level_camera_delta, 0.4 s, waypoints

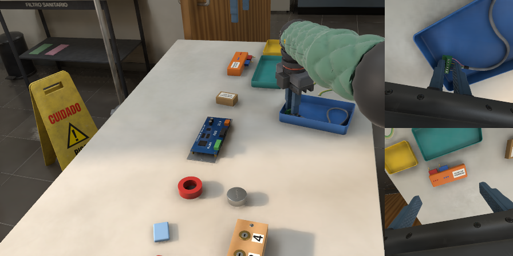R 118 402 1206, 0 100 0, -40 0 -92, 110. L 225 581 886, 0 100 0, 37 0 -93, 17. Camera 607, -6 58 82, 99 10 0

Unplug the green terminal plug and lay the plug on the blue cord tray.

R500500500500500500500 L500430500500499500500
